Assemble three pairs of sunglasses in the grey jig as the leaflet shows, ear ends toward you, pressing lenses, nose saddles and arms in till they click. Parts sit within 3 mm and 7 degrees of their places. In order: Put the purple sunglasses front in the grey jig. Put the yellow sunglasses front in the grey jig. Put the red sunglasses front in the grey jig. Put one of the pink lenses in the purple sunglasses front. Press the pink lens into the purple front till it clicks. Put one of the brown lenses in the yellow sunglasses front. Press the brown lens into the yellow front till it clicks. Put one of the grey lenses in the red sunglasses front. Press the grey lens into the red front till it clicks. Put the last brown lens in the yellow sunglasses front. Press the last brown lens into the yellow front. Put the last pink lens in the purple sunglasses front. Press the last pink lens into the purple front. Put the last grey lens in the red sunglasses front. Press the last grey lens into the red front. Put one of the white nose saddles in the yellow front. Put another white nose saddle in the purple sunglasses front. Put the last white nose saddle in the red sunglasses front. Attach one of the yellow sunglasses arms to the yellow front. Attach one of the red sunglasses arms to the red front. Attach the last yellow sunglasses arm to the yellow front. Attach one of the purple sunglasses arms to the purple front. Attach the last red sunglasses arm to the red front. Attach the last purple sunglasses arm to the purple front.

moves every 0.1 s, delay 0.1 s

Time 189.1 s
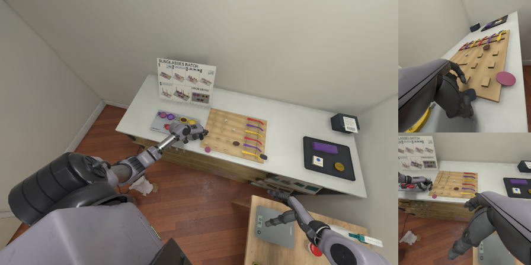C565 R569645242443582496544534583096t515488623i526605624m505606625r484606622l460602603e564639158 L505720345528596493414522454019t516477608i523429610m505456574r489460566l473462560e429650276 E546565

hold
hold
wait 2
L499507500500501501500
L499513500
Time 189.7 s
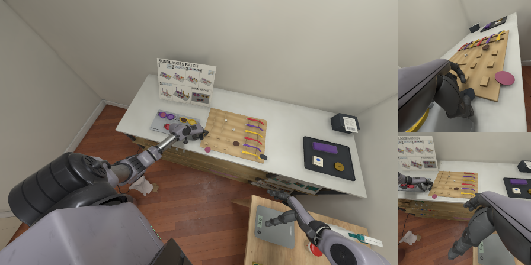C565 R569645242443582496544534583096t515488623i526605624m505606625r484606622l460602603e564639158 L505720345528596493414522454019t516477608i523429610m505456574r489460566l473462560e429649276 E546565

L500513500
L501510500
hold
L499503500501501500500t498502500
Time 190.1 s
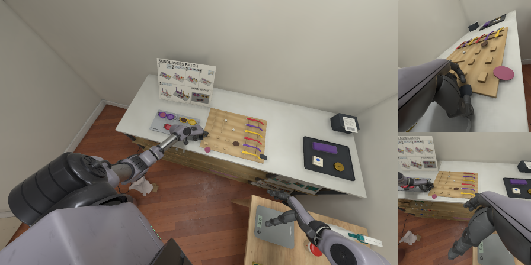C565 R569645242443582496544534583096t515488623i526605624m505606625r484606622l460602603e564639158 L505725345527596493414521454018t517476608i523429610m505456574r489460566l473462560e432650277 E546565

L498501500
Lt498503501
Lt498503501
Lt499499501i500503500
Lt499497500i500505500
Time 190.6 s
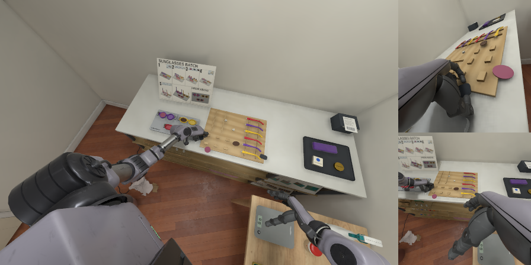C565 R569645242443582496544534583096t515488623i526605624m505606625r484606622l460602603e564639158 L506725345527596493413522455018t516476608i523429610m505456574r489460566l473462560e432650278 E546565

hold
Lt499500500
Lt499500499i500502499r500500499
Lt499498499i500504498m500500497r500500497l500500498
hold
Lt499497499i500505498m500500497r500500497l500500497
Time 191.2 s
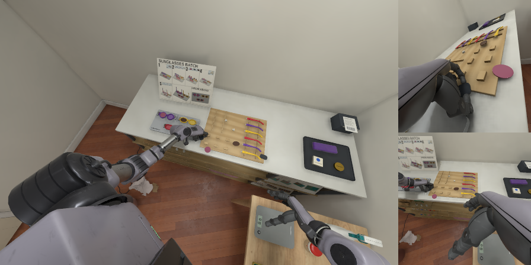C565 R569645242443582496544534583096t515488623i526605624m505606625r484606622l460602603e564639158 L505726345527596493413522455014t517474608i523433609m505456574r489460565l473462559e432650278 E546565

Lm500500497r500500497
Li500504499m500500497l500500498
Lm500500497r500499498l500499498
L499497500
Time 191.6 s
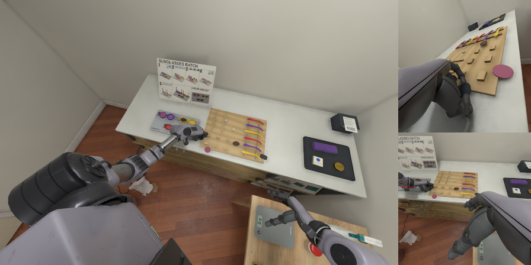C565 R569645242443582496544534583096t515488623i526605624m505606625r484606622l460602603e564639158 L505725345527596493413522455013t516473608i523434609m505456569r489460561l473462556e432650278 E546565

L499489500m500500498r500499499
L495479502500498501500t500497499i500505499l500499499
L485470506499493502500i500503499r500499498l500499498
L471468509498486504500t501498499r500500499l500500499
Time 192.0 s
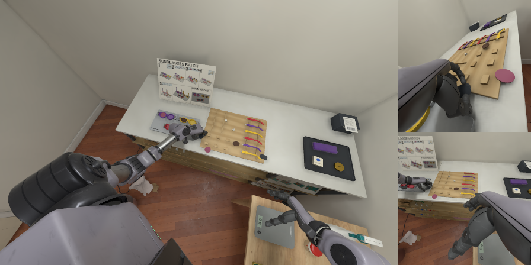C565 R569645242443582496544534583096t515488623i526605624m505606625r484606622l460602603e564639158 L503719346526596494414520453013t515473608i523435609m505456567r488459560l473461554e429650276 E546565

L456476513498477506500t501497499
L447486517498470508500i500503499
L444495519498467508500t501496499i500504499
L443498520498466509500t501495499m500499499r500500499l500500499
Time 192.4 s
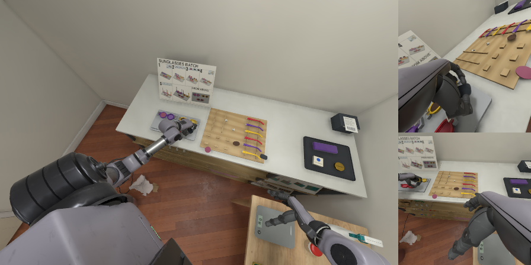C565 R569645242443582496544534583096t515488623i526605624m505606625r484606622l460602603e564639158 L484710352518598498435511425014t516474608i523435609m505456567r488458559l473461553e414647271 E546565

L442500519498466510500
L443504520498467510500m500500498r500499499l500499499
L448514519499471508500m500500499
L458521515499479506500
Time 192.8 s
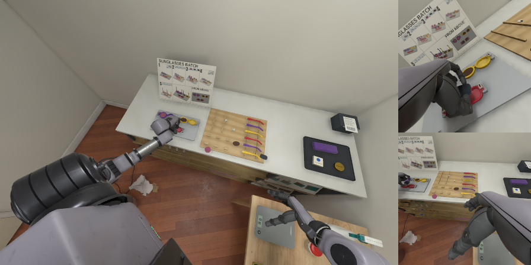C565 R569645242443582496544534583096t515488623i526605624m505606625r484606622l460602603e564639158 L459711361505600500477502403014t516474609i523435610m505456565r488458558l472461552e406644271 E546565

L470521509499486505500
L483515505500492503500
L493509502t501496498
Lt501497499i500503499m500500501
